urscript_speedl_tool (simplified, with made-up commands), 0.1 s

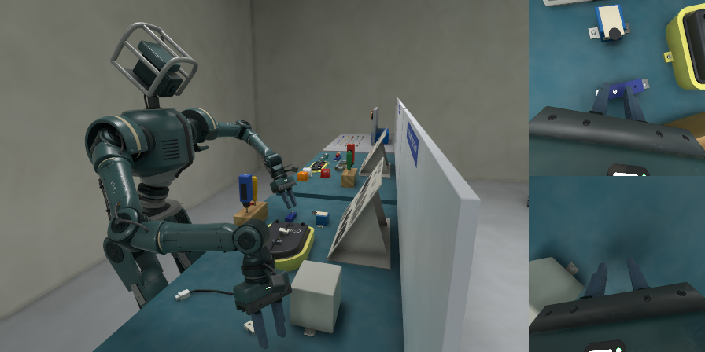R -2 476 545, 16 97 -21, -78 0 -62, 36. L 101 465 1292, 35 87 -36, -72 0 -70, 25. Base. Camera 524, -1 25 97, 100 4 0

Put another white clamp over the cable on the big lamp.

right: speedl(in_tool([-0.036, -0.006, -0.007, 0.01, 0.00, -0.04]), a=5)
right: rq_move(171)
left: speedl(in_tool([0.000, 0.000, 0.000, 0.00, 0.00, 0.00]), a=5)
left: rq_move(197)
set_base([0.000, 0.000, 0.00])
